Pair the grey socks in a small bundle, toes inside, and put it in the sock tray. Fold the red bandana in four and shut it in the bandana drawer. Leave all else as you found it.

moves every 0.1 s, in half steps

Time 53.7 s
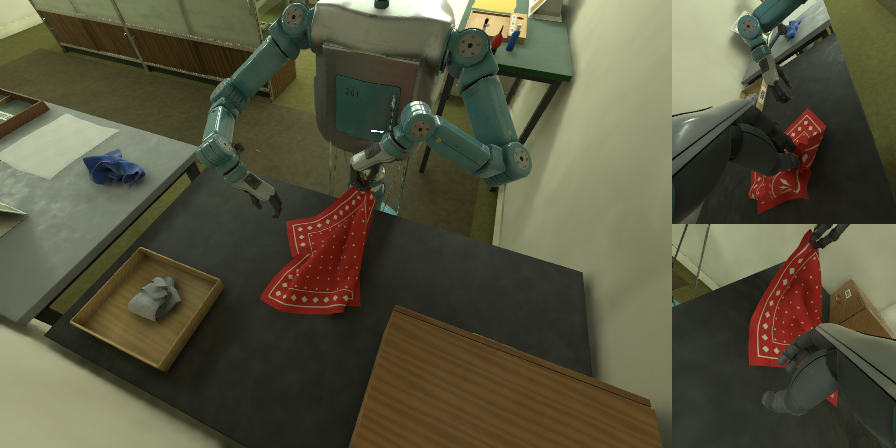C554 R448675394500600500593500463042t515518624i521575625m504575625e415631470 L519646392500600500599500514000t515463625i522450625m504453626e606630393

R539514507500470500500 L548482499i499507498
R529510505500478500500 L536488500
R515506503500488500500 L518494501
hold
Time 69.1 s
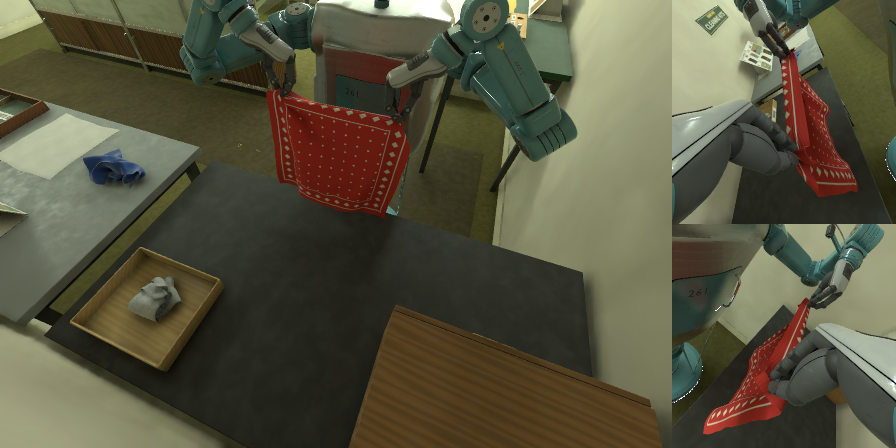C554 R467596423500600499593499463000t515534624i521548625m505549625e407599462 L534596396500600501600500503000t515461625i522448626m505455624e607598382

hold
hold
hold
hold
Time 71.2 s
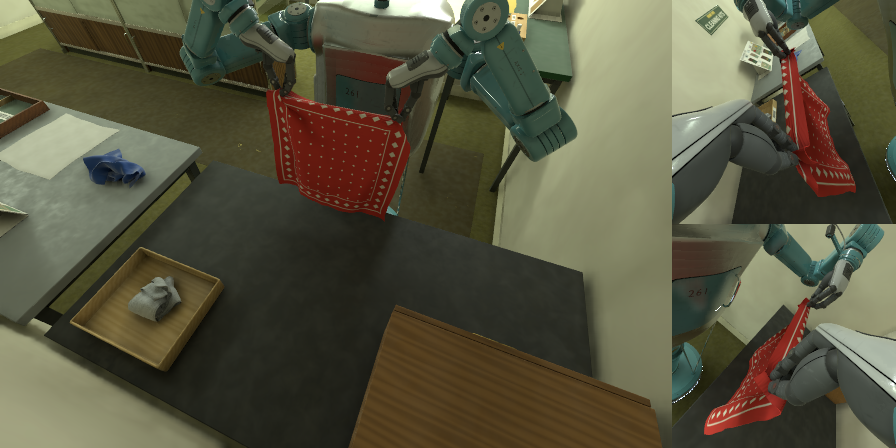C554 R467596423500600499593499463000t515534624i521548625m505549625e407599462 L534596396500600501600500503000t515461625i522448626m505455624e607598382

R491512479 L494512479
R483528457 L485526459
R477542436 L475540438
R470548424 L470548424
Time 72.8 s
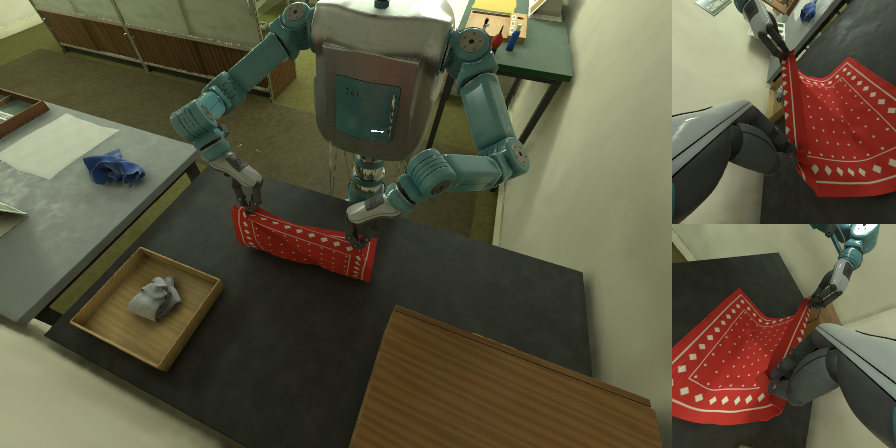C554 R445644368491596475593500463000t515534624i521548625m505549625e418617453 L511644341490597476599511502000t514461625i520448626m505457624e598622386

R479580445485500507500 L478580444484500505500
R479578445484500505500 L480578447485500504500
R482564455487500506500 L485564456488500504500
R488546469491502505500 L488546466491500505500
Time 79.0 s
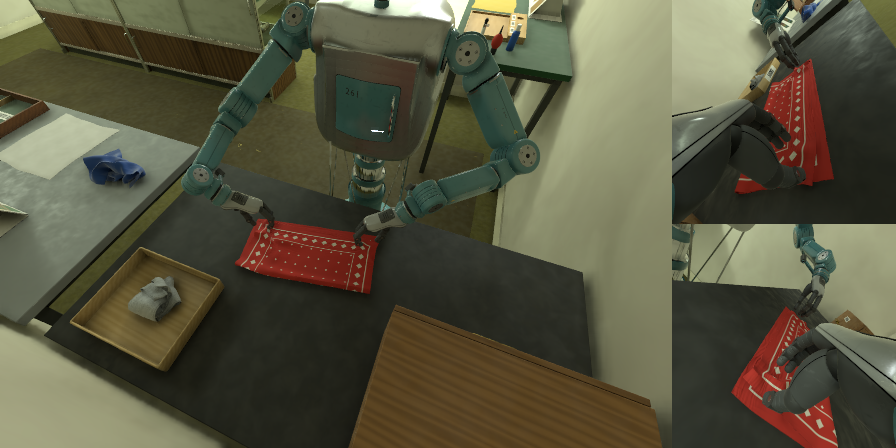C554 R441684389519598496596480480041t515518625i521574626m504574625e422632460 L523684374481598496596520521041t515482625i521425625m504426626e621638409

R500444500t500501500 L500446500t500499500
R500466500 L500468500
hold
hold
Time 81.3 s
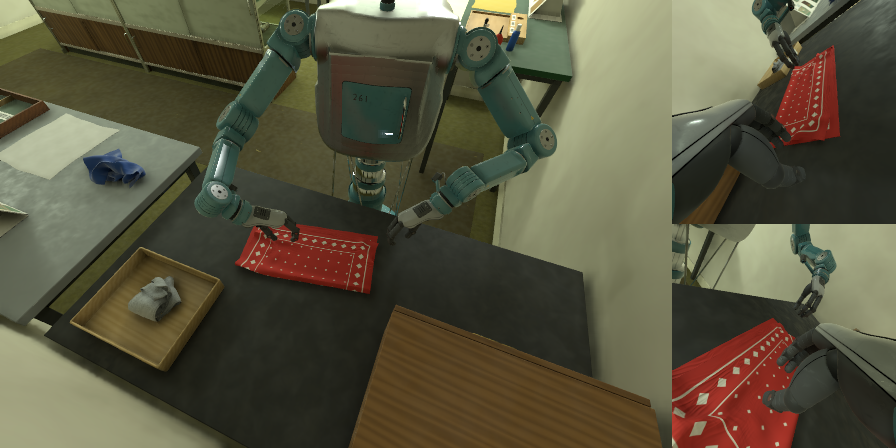C554 R461677371520598499598480498040t515519625i521574626m504574625e428630437 L545677370482598493590520538040t515481625i521425625m504426626e636636421

hold
R500498500500510503500m500501500 L504496492498494501500t500497500i500502500m500503500
R500494497501520504500 L508492481497488505500t500496499i500501500m500502499
R500492497499528506500 L511488473495482507500t501487498i500508499m500505499
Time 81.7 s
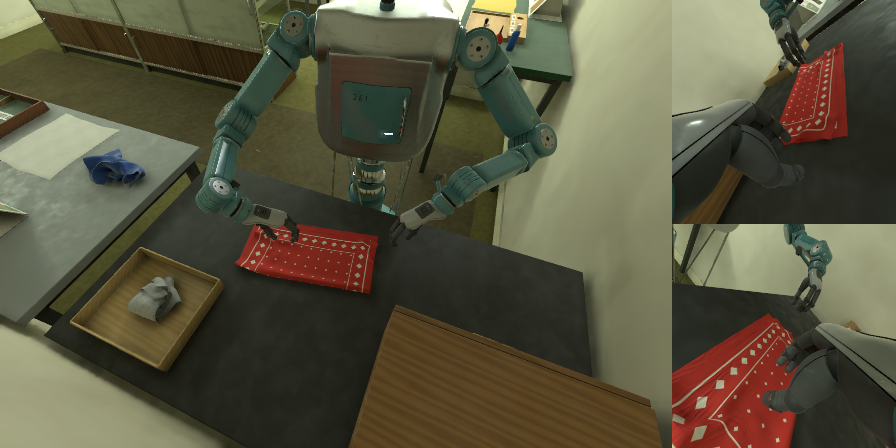C554 R461676370518598498598482488041t515519625i521574626m504575625e426631440 L546675368480597490587523543035t515477624i521427625m504428625e636636421

R500492497501534507500 L515488467493478508500t500498500i500503500m500502500
R500492497501536507500 L515486465492476509500t500492498i500505499m500503499
R502490496501536507500 L515486465492474509500t499504501i500499501m500500501
R502490496499536508500 L514486466493476508500
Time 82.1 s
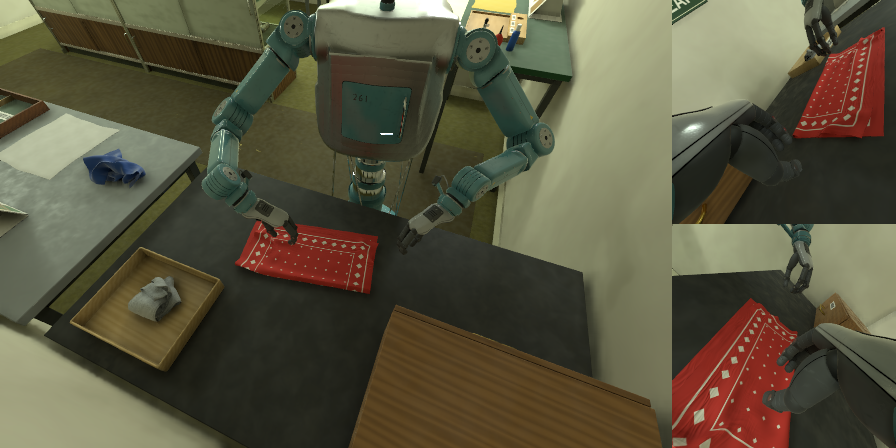C554 R461674369511599495592488463041t515519625i521574626m504575626e421632447 L549672360476595481577530557027t515473624i521431625m504430625e637637424

R501490494500536510500 L515486465493476508500m500499501
R501492494502536509500 L515486465493476508500
R503492495501538507500 L515486465493476508500
R503492495501538507500 L517486463491476508500
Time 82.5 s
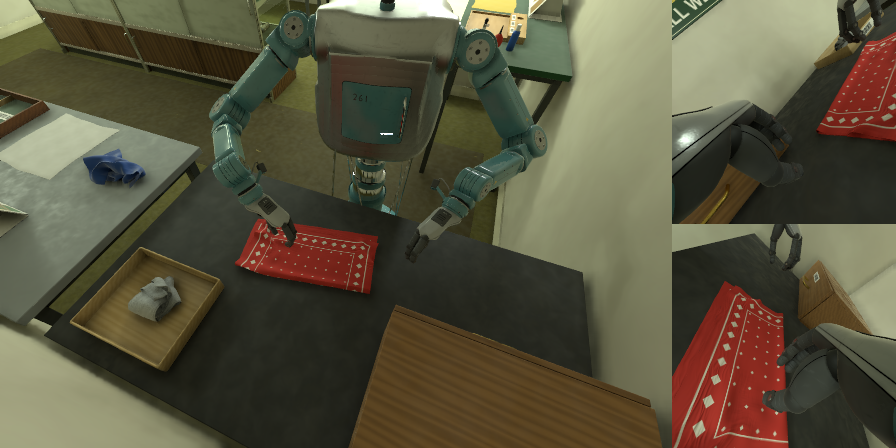C554 R461672368502600493579494439041t515519625i521574626m504575626e418632451 L552669352475593472564538567031t515476625i521430626m504430626e635641427

R504494492501532507500 L520488461491476508500
R509500485499514506500 L529492453488474507500
R516506479498494504500 L540498445483472508500
R521512472497480503500 L551502439481470508500
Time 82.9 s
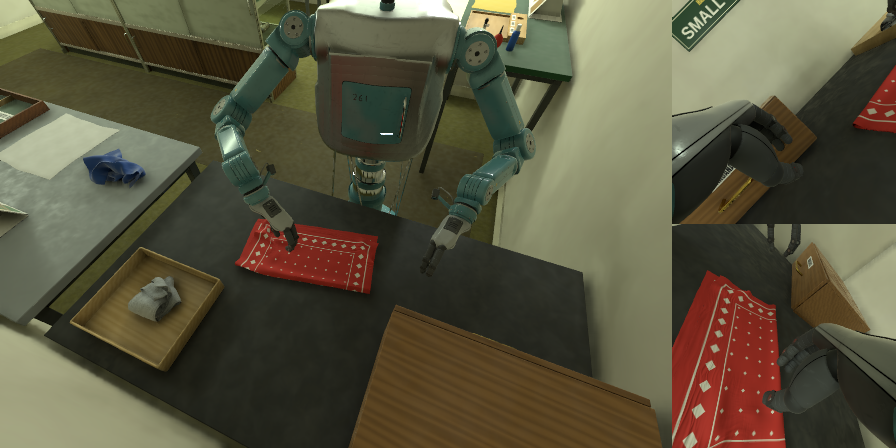C554 R463673364498600493575497434041t515519625i521574626m504575626e420633449 L559668340476588458547548574031t515476625i521430626m504430626e632646430

R525516467496470501500 L557504434478470508500
R524518466497468503500 L560506431478470508500
R524518466495468504500 L560508431478470508500
R525518467494468502500 L560506431477470506500
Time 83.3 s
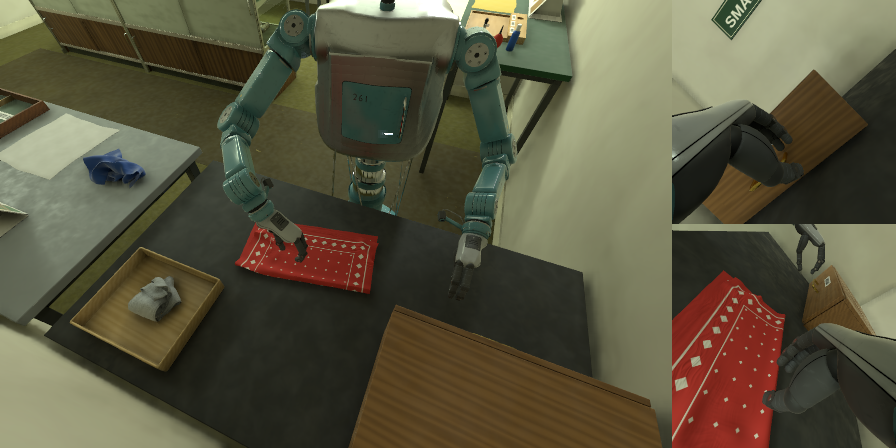C554 R469677357498599489589497454041t515519625i521574626m504575626e427632440 L572668325482578440527562573031t515476625i521430626m504430626e624652434

R526518466496466501500 L560506431477470506500
R525518467497466503500 L559506429478470508500
R523518468497470503500 L556508432478470508500
R517514476497478503500 L540514442484476505500
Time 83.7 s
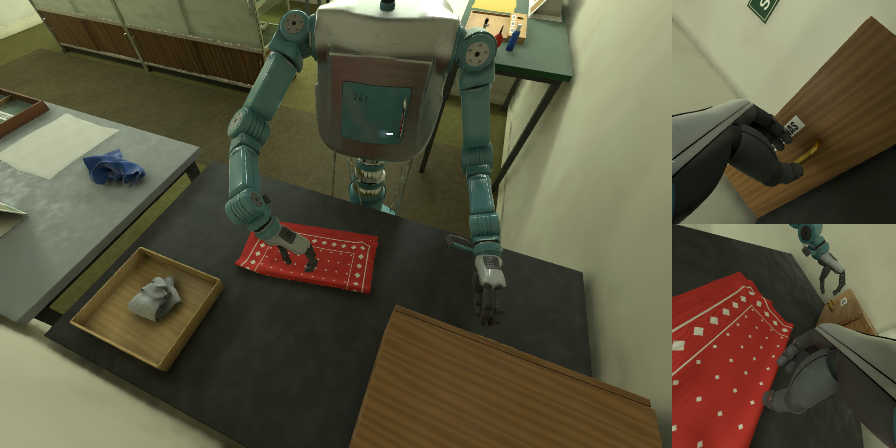C554 R474680350500599487597497476041t515519625i521574626m504575625e437630429 L584670310492567426508574567031t515476625i521430626m504430626e609658432

R511506486498484501500 L522518451490486503500
R505502493 L510520458493492501500
R503502497 L503524462
R502502499 L500526464
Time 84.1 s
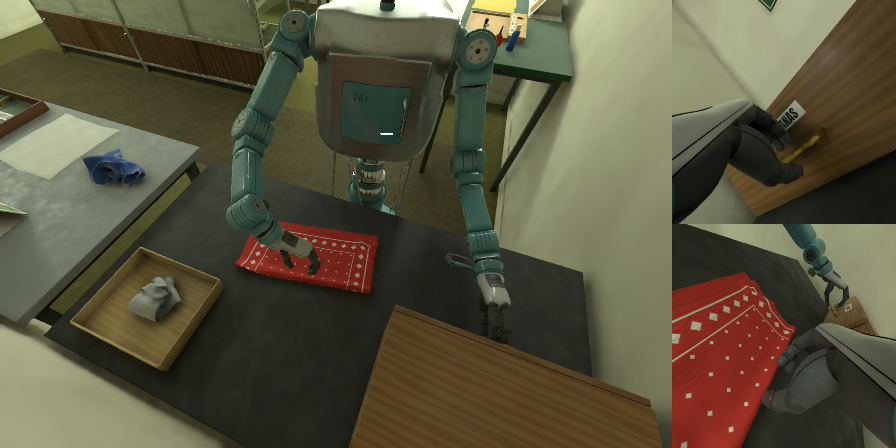C554 R475681349500599486598497481041t515519625i521574626m504575625e441628426 L586675301495564423504577564031t515476625i521430626m504430626e599657425

L499524467
L499516480
hold
hold
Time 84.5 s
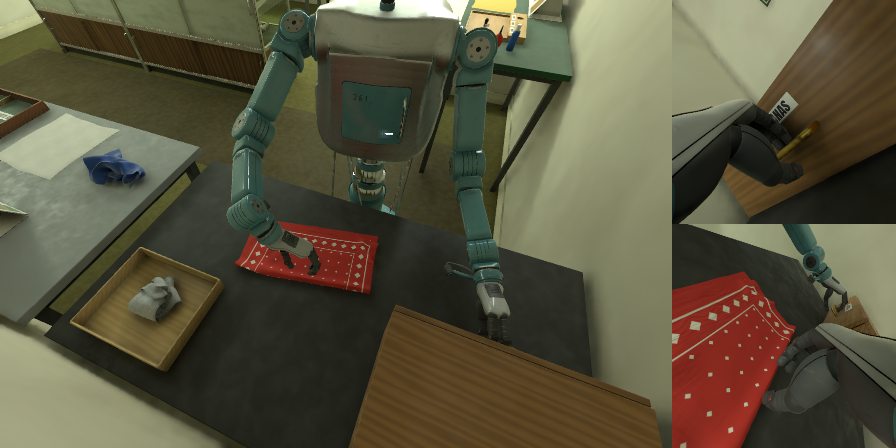C554 R475681348500599486598497481041t515519625i521574626m504575625e442628426 L586678297495564423504577564031t515476625i521430626m504430626e596654420

Lt500496500i500504500m500504500
Lt500494500i500507500m500506500
Lt500494500m500506500
Lt500495500i500507500m500506500
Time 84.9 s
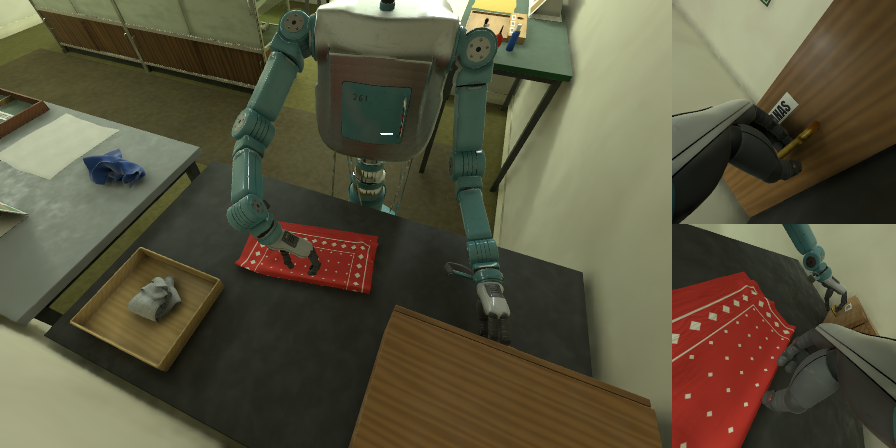C554 R475681348500599486598497481041t515519625i521574626m504575625e441628426 L586678297495564423504577564019t515470625i521436626m504436626e596654420

Lt500495500i500507500m500506500
Lt500495500i500507500m500506500
Lt500495499i500507499m500506499
Lt500495499i500507499m500506499
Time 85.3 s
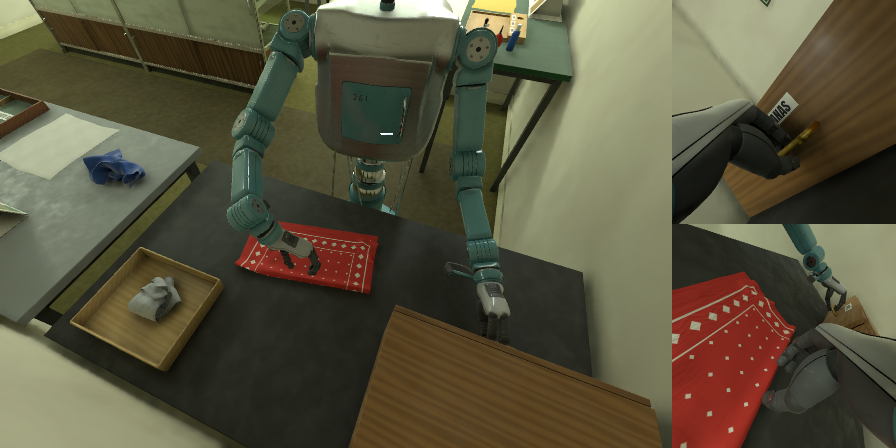C554 R475681348500599486598497481041t515519625i521574626m504575625e441628426 L586678297495564423504577564006t515465624i521445626m504443625e596654420

Lt500495500i500506500m500506500
Li500504500m500501500
Lt500497500m500499499
Lt500499500i500503499m500502499
Lt501489496i499509497m500507498
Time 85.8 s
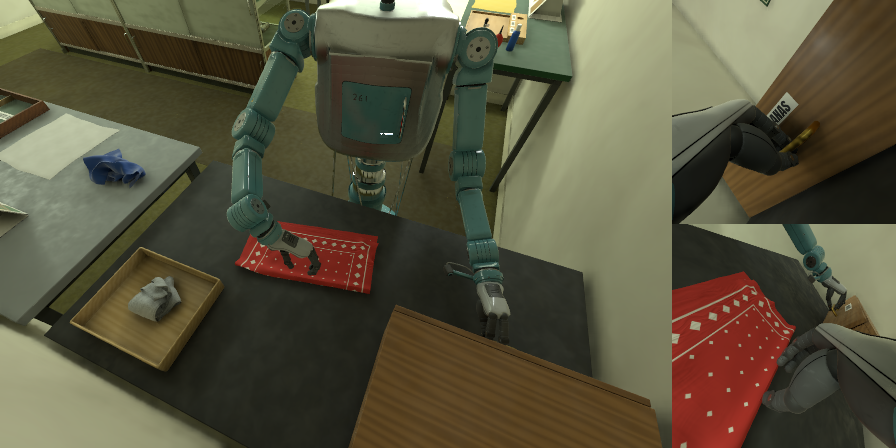C554 R475681348500599486598497481041t515519625i521574626m504575625e441628426 L586678297495564423504577564000t515461625i521448626m504445625e596654420

Lt503478490i498517493m500510496
Lt504470485i497522489m501512494
Lt504472486m501510495
L502498506
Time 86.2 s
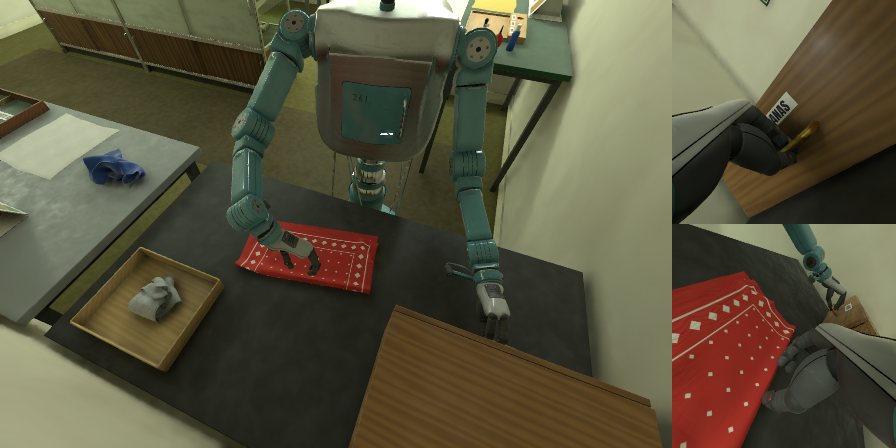C554 R475681348500599487598497481041t515519625i521574626m504575625e441628426 L586678297495564423504577564000t515458623i521451625m505449624e596654419

L508498522
L515498541
L525498562
L530498579
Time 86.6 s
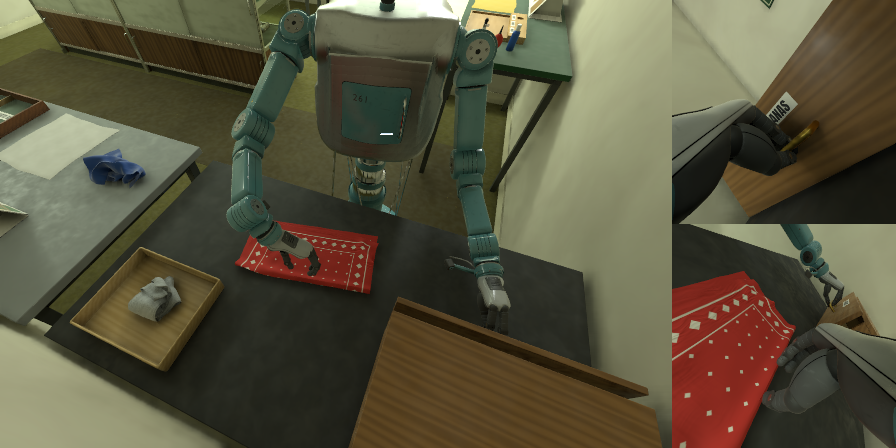C554 R475681348500599487598497481041t515519625i521574626m504575625e441628426 L589678303495564424504577564000t515458623i522450625m505449625e600657426

L536498592500500500500
L539498602
L541498608
L542498610
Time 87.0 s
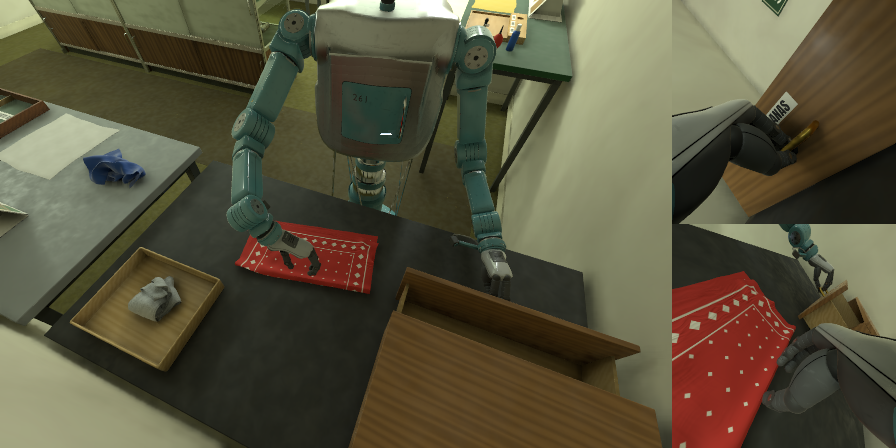C554 R475681348500599487598497481041t515519625i521574626m504575626e441628426 L596678323495564424504576564000t515458623i522450625m505449625e609662446

L542498610
L543498607
L543498607
L541498605
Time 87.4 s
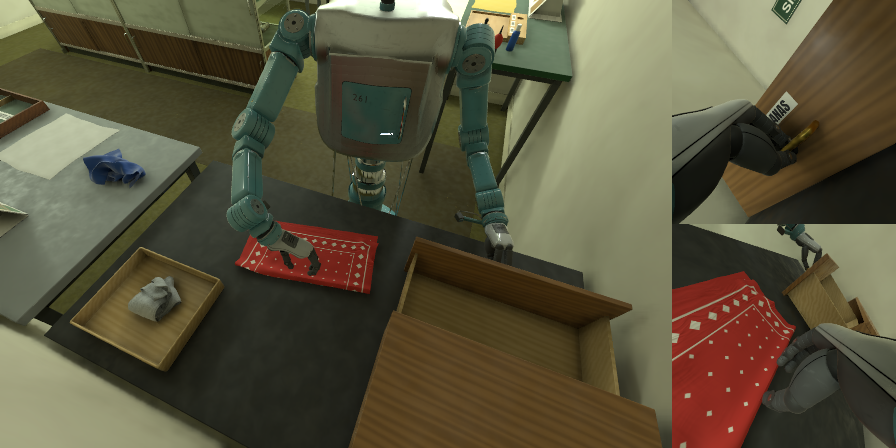C554 R475681348500599487598497481041t515519625i521574626m504575625e441628426 L605678344495564424504577564000t515458623i522450625m505449625e617661467

L536498592
L528498570
L515498541
L508498519
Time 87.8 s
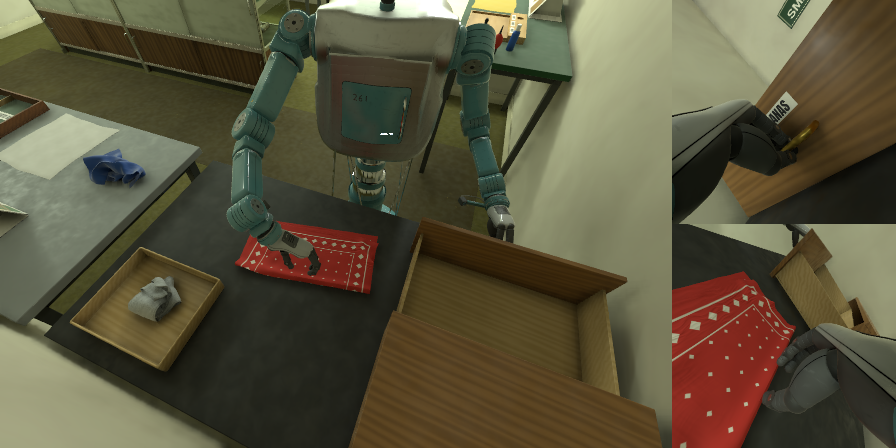C554 R475681348500599487598497481041t515519625i521574626m504575625e441628426 L610678357495564424504577564000t515458623i522450625m505449625e620657480

hold
Lt506473487i497521489
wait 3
R500498503
hold
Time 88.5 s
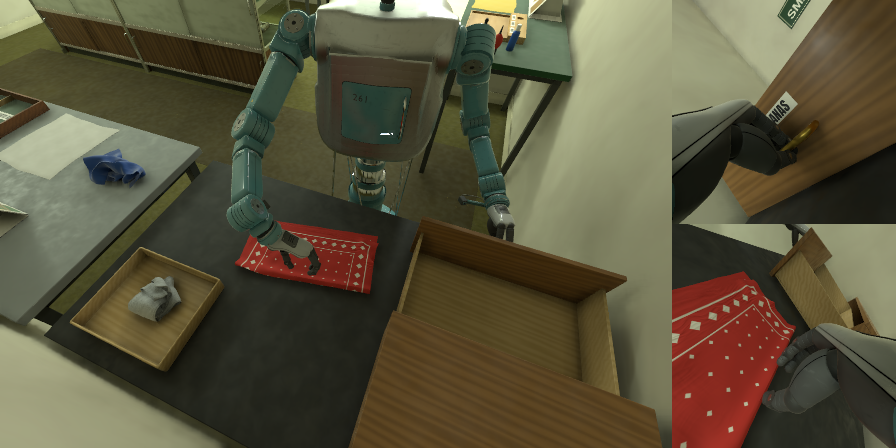C554 R475681348500599487598497481041t515519625i521574626m504575625e441628426 L611678358495564424504577564000t515458623i521450625m505449625e620656481

hold
R501498502
hold
Lt503486494i499511495m500505497
Lt500499500i500501500m500501500
Lt500501500i500499500m500499500
Lt500501500i499499500m500499500
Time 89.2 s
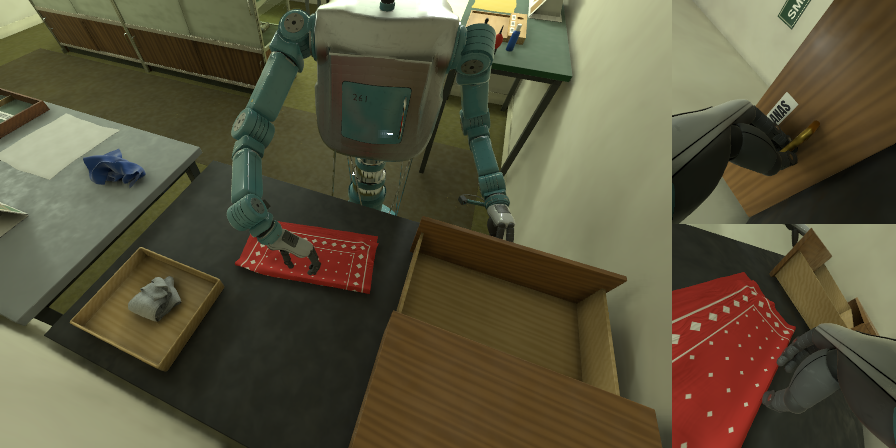C554 R475681349500599487598497481041t515519625i521574626m504575625e441628426 L611678358495564423504577564000t515460624i522446627m505446626e620656481

Lt500501499i500497500m500499499
Lt500501499i499499499m500498499
Lt500509500i500490499m500491499
Lt500517500i500483497m500486499
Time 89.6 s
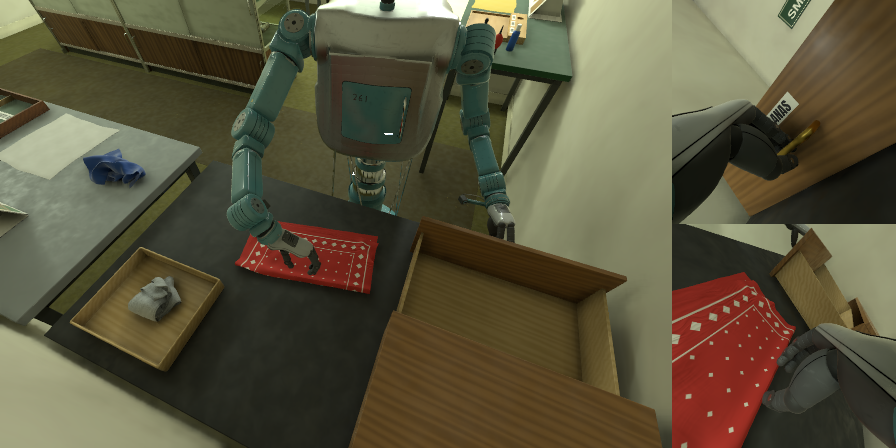C554 R475681349500599486598497481041t515519625i521574626m504575626e441628426 L611678358495564424504577564009t515466624i521443627m505440625e620656481

Lt501517501i500480497m500486499
Lt500509501i500489499m500489500
Li500497501m500496501
Lt500499500
hold
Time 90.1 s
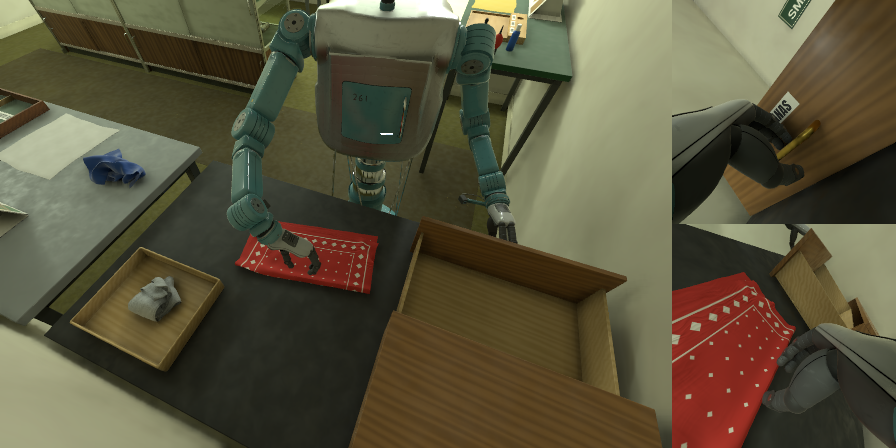C554 R475681349500599486598497481041t515519625i521574626m504575626e441628426 L611678358495564424504577564034t515477624i521429625m505428626e620656481

hold
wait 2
L501494504
L500486513
L496482527500502500500
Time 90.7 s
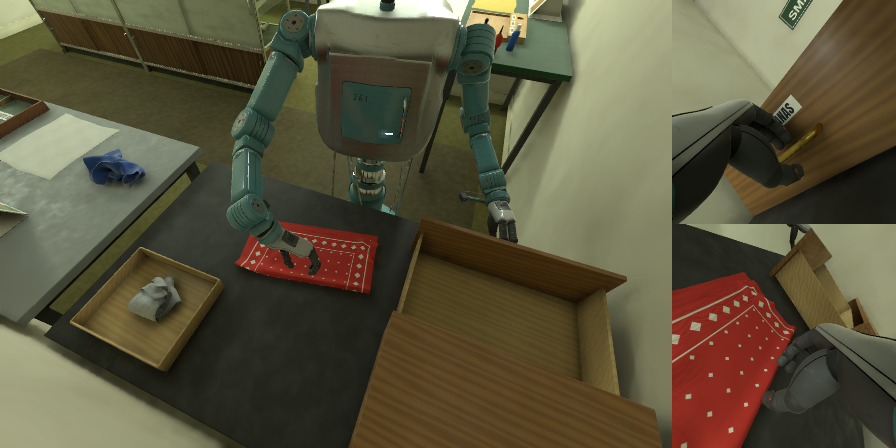C554 R475681349500599486598497481041t515519625i521574626m504575625e441628426 L611676360495564423504577564034t515477624i521429625m505428626e620656483

L485478538502506499500
L461484544504514499500
L431498542504526499500
L412510538506534498500
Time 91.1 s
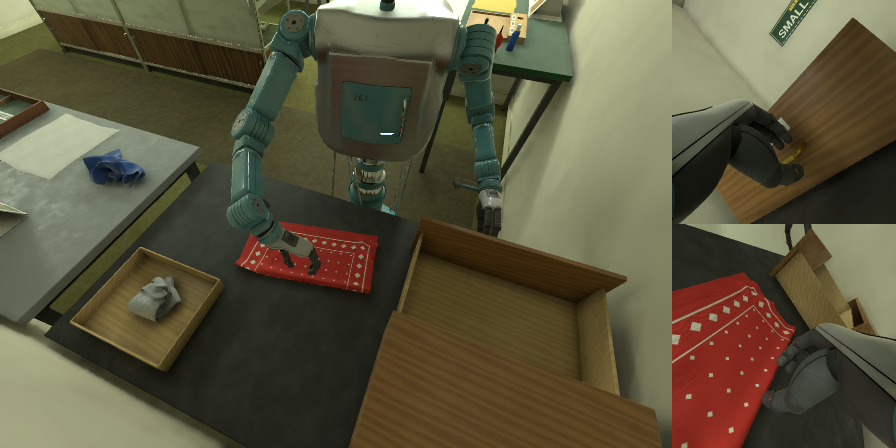C554 R475681349500599486598497481041t515519625i521574626m504575626e441628426 L600674370485566427514575565034t515477624i521429625m505428626e625650489

L405514535509536498500
L406514533509538498500t500504500i500497500m499497500
L407512529509538498500
L408510523511536494500
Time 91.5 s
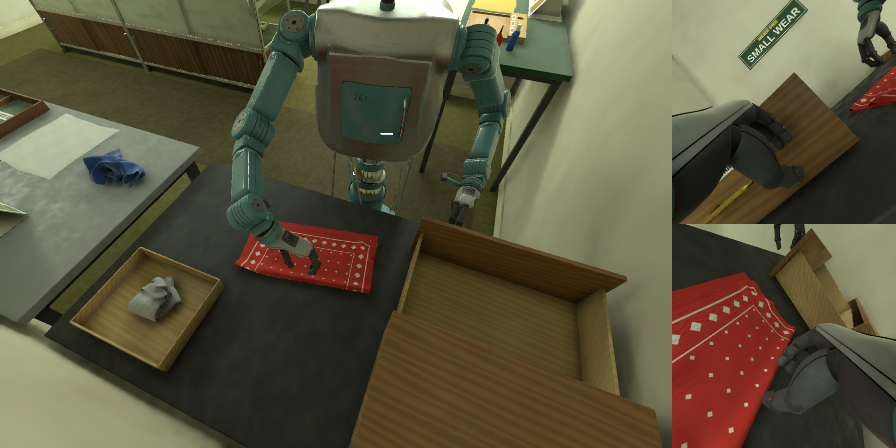C554 R475681349500599486598497481041t515519625i521574626m504575625e441628426 L579677377468571438533570563039t515480624i521426625m504426626e634646485

L410506519512534490500
L413504516514534489500
L415504512516534487500
L416504511514534486500
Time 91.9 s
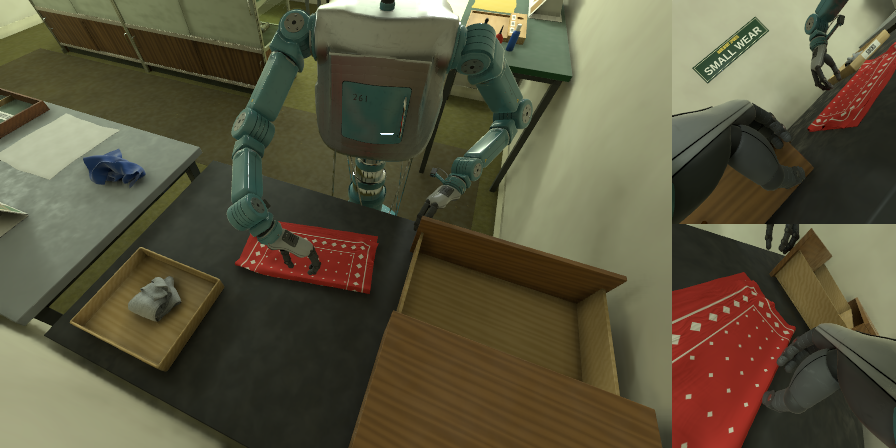C554 R475681349500599486598497481041t515519625i521574626m504575625e441628426 L560678381462580454554560559040t515481624i521426625m504425626e643643469

L415502509514534486500
L415502509516534487500
L415502509516534487500
L414502508513534487500
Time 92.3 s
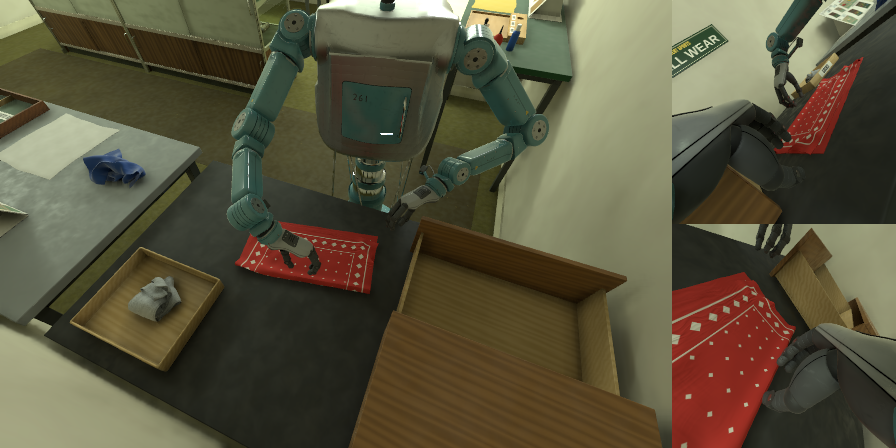C554 R475681349500599486598497481041t515519625i521574626m504575625e441628426 L542680384462588472573547549040t515481624i521426625m504425626e643641444

L410502506510534484500
L406502504508532481500
L404502503504532479500e422502401
L403502504501532479500e412500407
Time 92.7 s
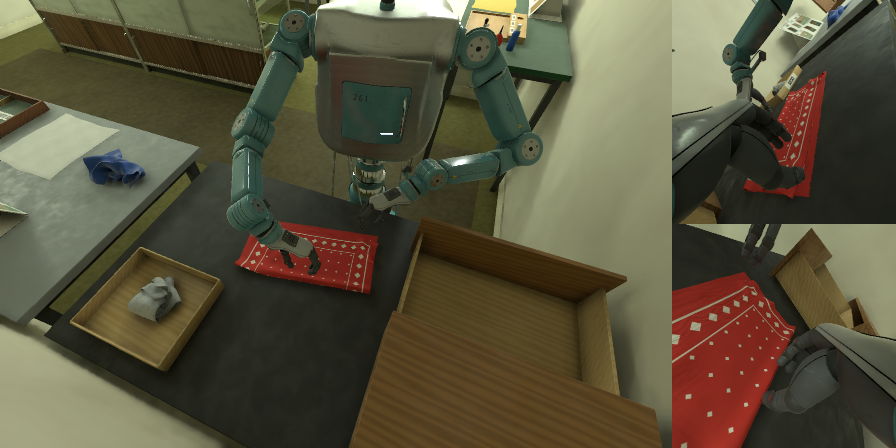C554 R475681349500599486598497481041t515519625i521574626m504575626e441628426 L522681386470594484589534531040t515481624i521426625m504425626e630642422

L400502504500530477500e401498416
L400502504500530477500
L400502504500530477500
L400502504500530477500
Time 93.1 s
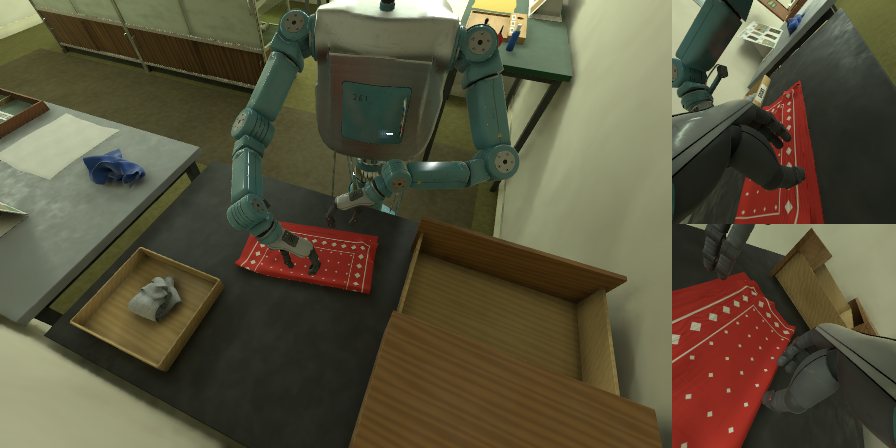C554 R475681349500599486598497481041t515519625i521574626m504575625e441628426 L501682387484598489598517510040t515481624i521426625m504425626e607640406

L400504504500530477500
L413502504499526480500
L430502503500520484500
L454502501501514492500
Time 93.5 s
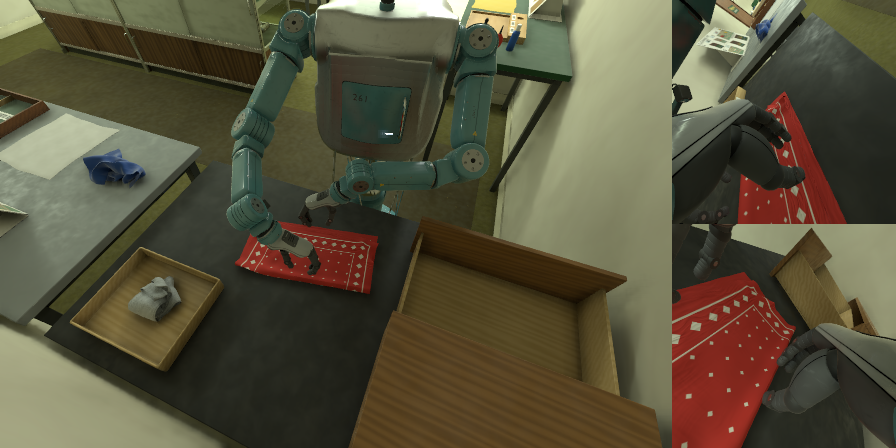C554 R475681349500599486598497481041t515519625i521574626m504575625e441628426 L484683388496599490600503492040t515481624i521426625m504425626e583634399

hold
L497500500
hold
hold
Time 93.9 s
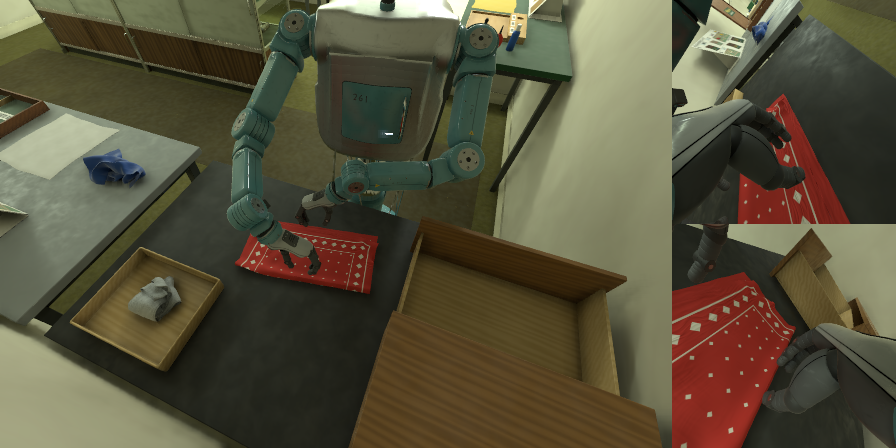C554 R475681349500599486598497481041t515519625i521574626m504575626e441628426 L483683388496599491600503491040t515481624i521426625m504425626e580633399

R499518498 L500514500
R499534498 L501528502
R502542499 L501536502
R499538498 L500534500
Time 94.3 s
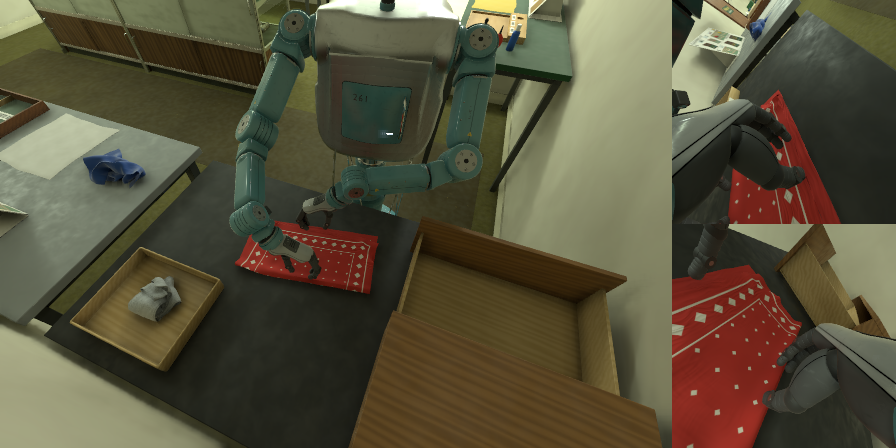C554 R475688348500599487598497481041t515519625i521574626m504575625e444629425 L483688388496599491600503491040t515481624i521426625m504425626e579635400

R499532498 L500530500
R500524500 L501524502
R500514500 L501514502
Rt500504500i500497500m500497500 L500508500499500498500t500496500i500503500m500504499
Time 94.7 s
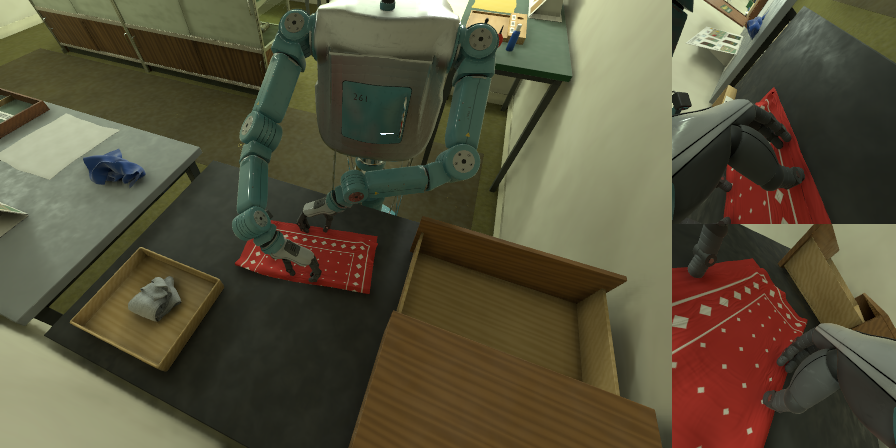C554 R475691348500599486598497481041t515519625i521574626m504575625e446630425 L483692389496599490600503491040t514481624i521426625m504426626e579637401

Rt500506500i500495500m500495500 Lt501495500i500505500m500506499
R500506500499500498500i500495500m500495500
Rt500505500i500494500m500494500 Lt501495500i500505500m500504500
Rt501505500i500494500m500495500 L502508499501500502500t501495500i500505500m500504500
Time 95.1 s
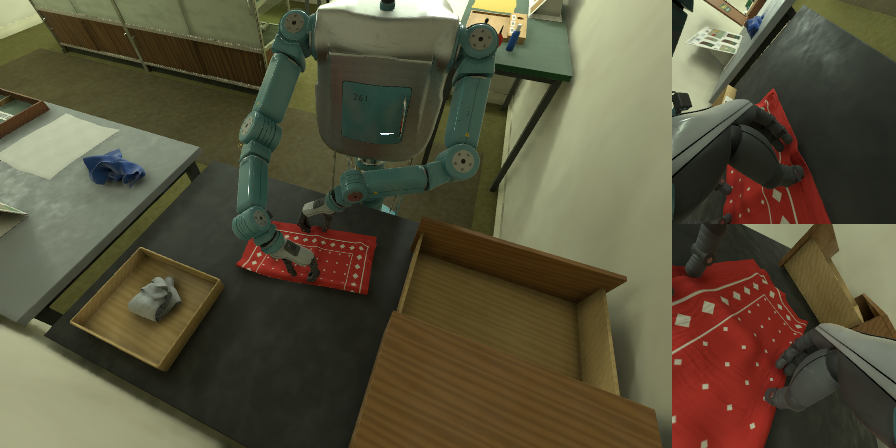C554 R475691348500599485598497481029t514524625i521568626m504569626e446630425 L483692389496599490600503491032t514478624i521431625m504432625e579637401

Rt501505500i500494500m500494500 Li500505500m500504500
Rt501505500i500494500m500494500 Lt501495500i500505500m500504500
Rt501506500i500494500m500494500 Lt501495500i500505500m500504500
R498506501500500497500t501506500i500494500m500494500 Lt501494500i500506500m500504500
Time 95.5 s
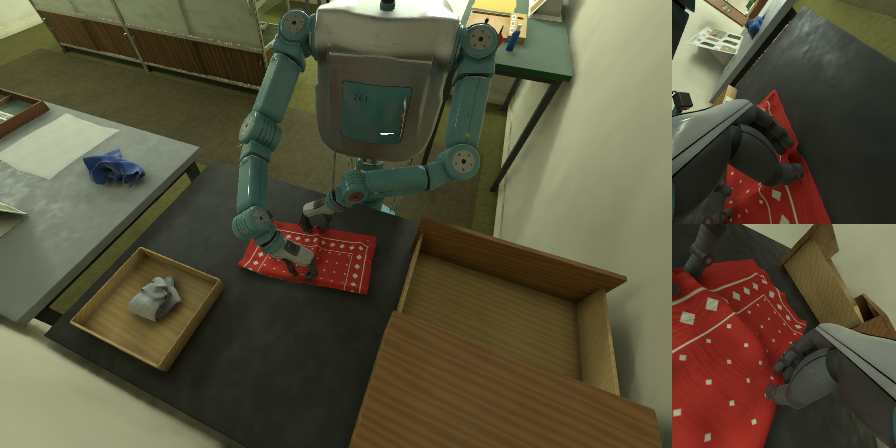C554 R475691348501599485598497481018t515528625i521561626m504561626e446630425 L483691389496599490600503491024t515476625i521436626m504437625e579637401

Rt501506500i500493500m500494500 Lt501494500i500506500m500504501
R500508500t500507499i500493499m500494499 Lt501493500i500506500m500504501
Rt500507499i500493499m500494499 Lt501493500i500506500m500505500
Rt500507499i500493499m500494499 L503510500501500502500t500493500i500507500m500506500
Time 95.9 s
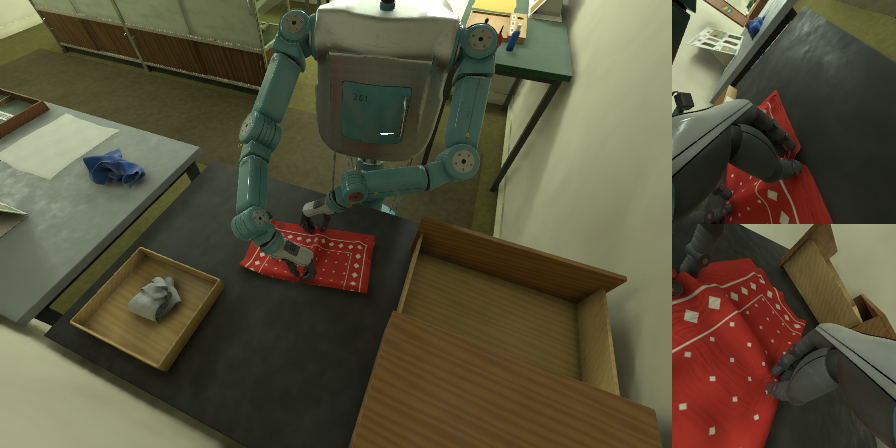C554 R475691348501599485598496481008t515532625i521555626m504555625e446630425 L483691388495599490599504491014t515471625i521443626m504442626e579637401

Rt500502500m500495500 Lt500493499i500507499m500506499
Ri500493499m500494500 Lt500492499i500507499m500506500
R498508501502500499500i500499499m500494499 Lt501492500i500506499m501506500
Rt501507499i499497499m500498499 Lt501493500i500505499m501506500
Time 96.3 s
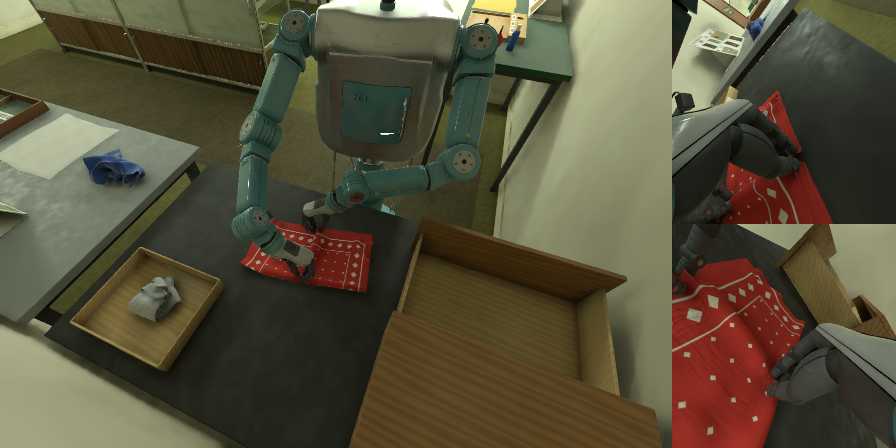C554 R475691348502599485598495481006t515531625i522552626m503551626e446630425 L483691389494599490599505490003t514467626i521449626m504448626e579637401

Rt501513497i499494498m501497498 Lm500501499
Rt502517495i499490497m501495497 Lt502490497i499506498m500504498
Rt502518495i499489496m501493497 Lt502484495i499509496m500506497
R498504501t501514495 L503508500t503481494i499510496m501507498
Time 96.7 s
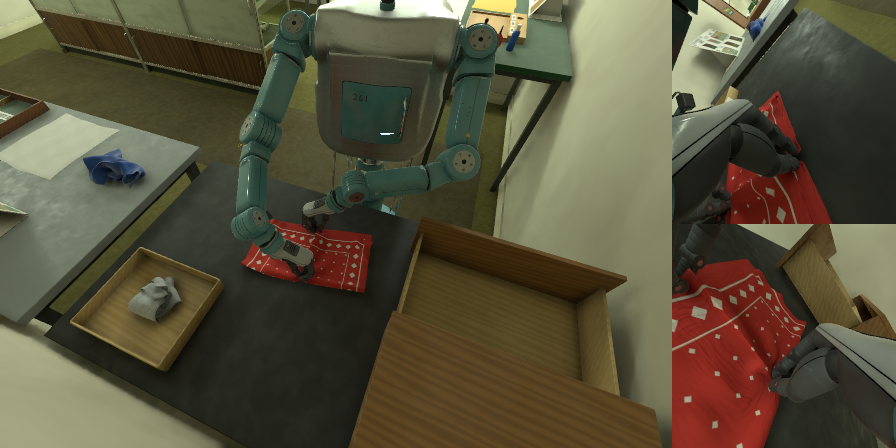C554 R475691348502599486598495480000t515537624i521549625m504551626e446630425 L483691389494599490599505490000t513465625i522452625m504450625e579637401

R498486501t501514495 L503490500
R500466500i499491496 L503468500500500500500i498510496
R500454500 L502454499
R500456500 L502456499
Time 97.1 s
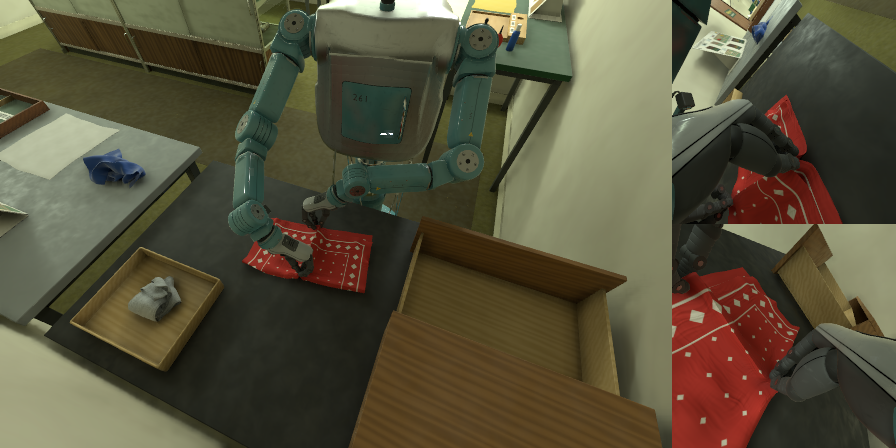C554 R475684348502599486598495480000t514541623i522547624m504548625e443629426 L483685388494599490599505490000t514465625i522453625m505450626e580635400

R500474500i498493497 L500472500t502485495i498506497m500505497
Lt502489497i498504498m500504498
hold
R500500500
Rt503510497i500493497 Lt502488497
hold
R499502498t502507498i500496498m500499499
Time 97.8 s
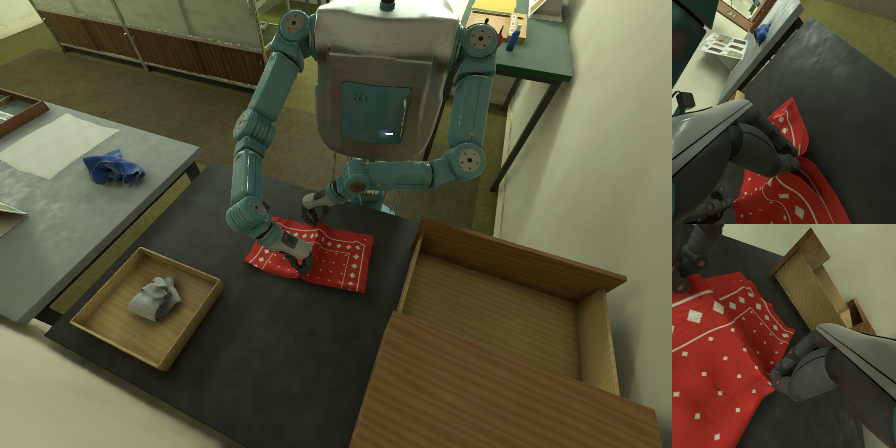C554 R475682348502599486598495481000t514541623i522548625m504548625e442629426 L483682388494599490599505490000t513466626i520454624m504450626e581634399

Rt501500500i499500500m500501500
Rt501499500
Ri500499500
hold
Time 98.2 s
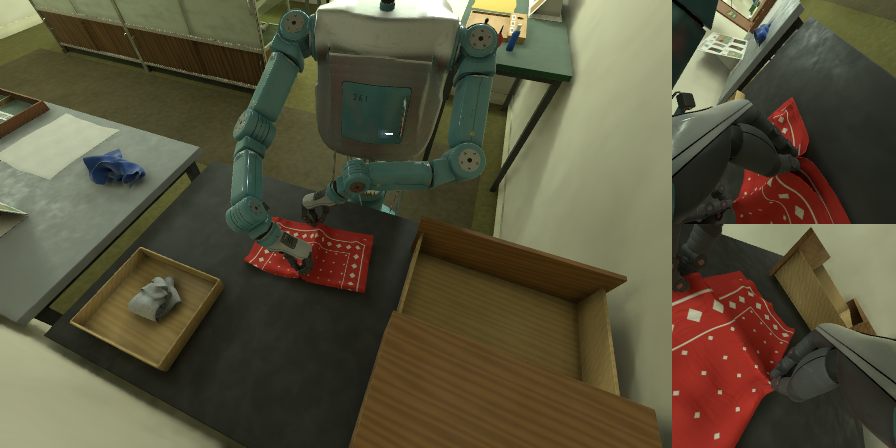C554 R475682348502599486598495481000t514540623i521550625m504549625e442629426 L483682388494599490599505490000t513466626i520454624m504450626e581634399

hold
R500474500 L501474502
R500446500t501501500e479480499 L501446502
R500422500e473472499 L500422500
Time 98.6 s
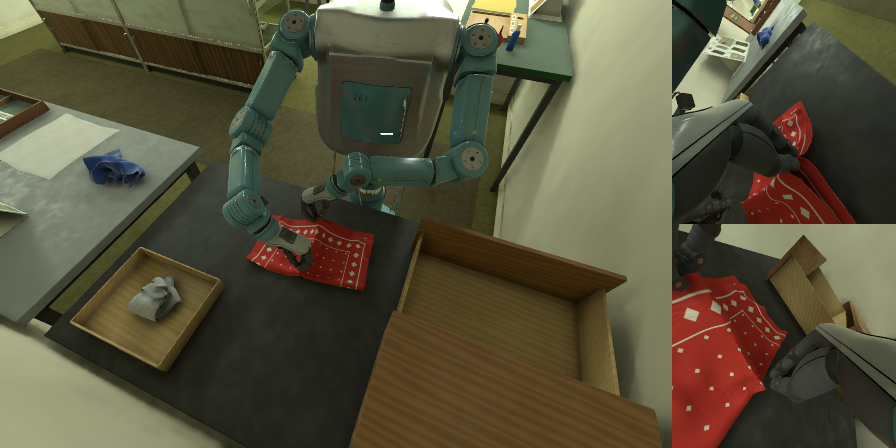C554 R475675348502599486598495481000t514539623i522549625m504549625e440627426 L483675389494599490599505490000t513466626i520454624m504450626e581632398

R500410500t501502500i499498499e475470494 L499410498e499456473
R500406500e481468492 L500404500
R500404500e484464490 L503404500
R503406503 L506408501
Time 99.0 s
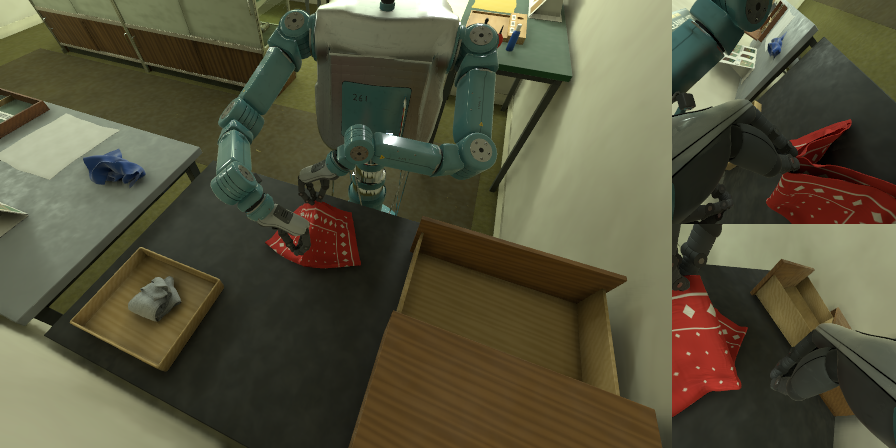C554 R475654348502599486598495480000t514540624i521549625m504549625e435620425 L484654389494599490599505490000t513466626i520454624m504450626e580623392

R502412506 L508412501502502499500
R503418507500506500500 L514416501505510496500
R506422511498514501500 L521420504507518497500
R507426515497520503500 L528426503511524494500
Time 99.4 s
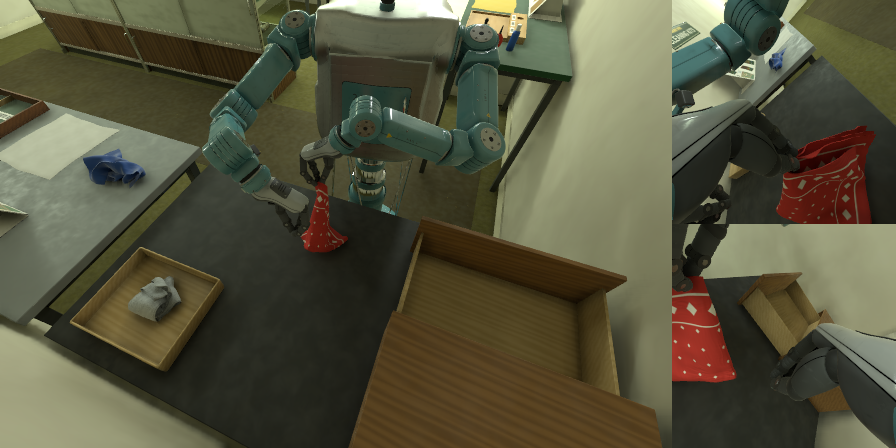C554 R476637350500599485596496474000t514540624i521549625m504549625e432614424 L488637389496600494598503482000t514466626i520454624m504450626e580613388

R509430518498524504500 L532430502512528493500
R511434520498526504500 L535432502512530493500t502487496i500504498
R512436521498526504500 L539436504512530493500t502485496i500505498m500505498
R513436523498524504500i500499500 L541436506514530492500t502484495i500506497m500505497
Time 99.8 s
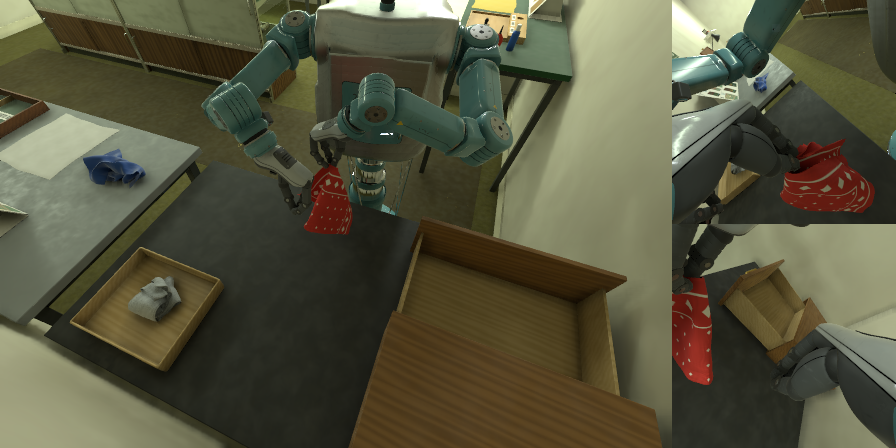C554 R478622354494598483590498456000t514540624i521549625m504549625e428609425 L496622390501600503592501461000t514466626i521454624m504450626e580605386

R512438521500524503500 L539436504514530492500t502483495i499507497m500506497
R512436521498526501500i500498499 L539436504511530491500t502481494i499507497
R510438522498524504500 L538440505511530491500i498507497e492450496
R509448518498520504500 L532448505509524492500e499444496
